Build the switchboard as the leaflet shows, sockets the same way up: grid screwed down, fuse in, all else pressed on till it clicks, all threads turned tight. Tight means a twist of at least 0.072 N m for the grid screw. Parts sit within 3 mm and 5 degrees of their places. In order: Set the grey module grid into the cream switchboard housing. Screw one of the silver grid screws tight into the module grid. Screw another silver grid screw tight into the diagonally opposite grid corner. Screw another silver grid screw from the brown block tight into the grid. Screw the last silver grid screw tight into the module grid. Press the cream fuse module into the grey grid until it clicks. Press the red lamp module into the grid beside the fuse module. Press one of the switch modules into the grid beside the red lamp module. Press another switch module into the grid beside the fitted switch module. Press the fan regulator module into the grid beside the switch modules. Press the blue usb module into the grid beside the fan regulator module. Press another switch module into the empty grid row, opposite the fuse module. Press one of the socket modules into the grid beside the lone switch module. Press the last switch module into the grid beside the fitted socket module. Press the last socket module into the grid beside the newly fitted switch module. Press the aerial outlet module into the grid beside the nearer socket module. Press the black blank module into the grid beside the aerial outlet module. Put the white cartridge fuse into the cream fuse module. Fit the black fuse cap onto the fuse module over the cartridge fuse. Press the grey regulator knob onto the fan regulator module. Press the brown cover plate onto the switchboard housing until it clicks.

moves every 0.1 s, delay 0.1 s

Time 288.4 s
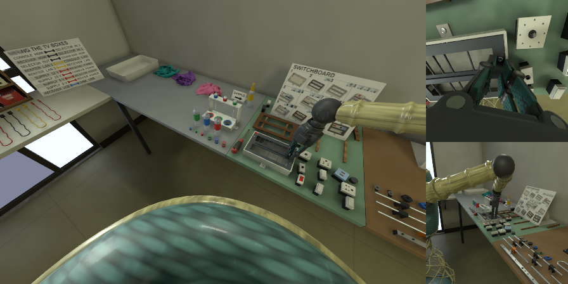C551 R593638345491599491569499428015e668535264

R506500495499448500500e500506505
R507500497499447500500
R508500499500446500500
R508500501500446500500e500503503
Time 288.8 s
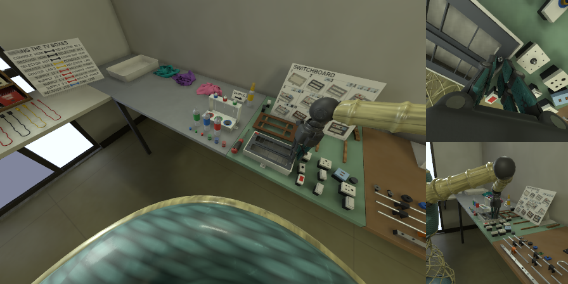C551 R596638343501599487600499499015e668536266

R507500502500446500500e501505502
R506501502499456500500e501503501
R503500501500477500500
R500500501500493500500
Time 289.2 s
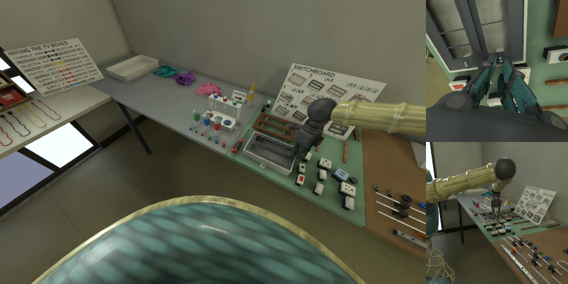C551 R599638344508599489583500556015e668538266

hold
hold
R500500500500501500485
hold
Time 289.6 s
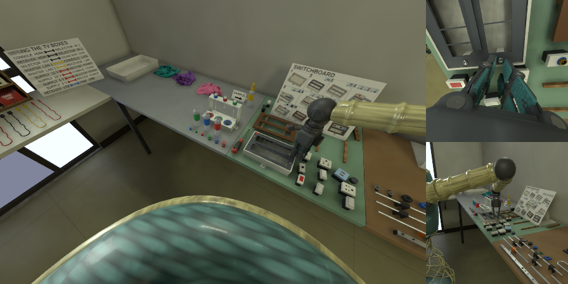C551 R599638344508599489583500556015e668538266

hold
hold
R498499499500510500500
R495499498500532500500e499498500
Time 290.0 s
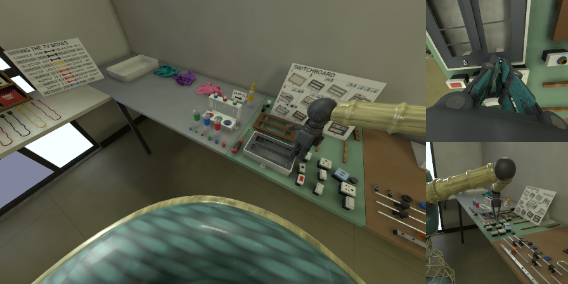C551 R598638344507599488586500551008e668538266

R492499498500549499500e499499501
R491499499500555499500e500498499
R491499501500555500500e500496497
R491500503501555501500e501496494
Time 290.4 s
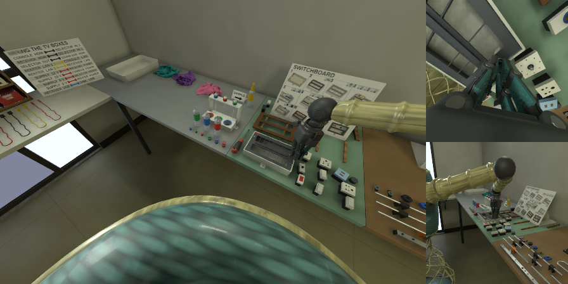C551 R595638344498599486597498478008e668536266

R492500504501555500500e501497494
R493500505501554500500e501496494
R494500506500553501500e500495495
R496500507501551501500e500494494
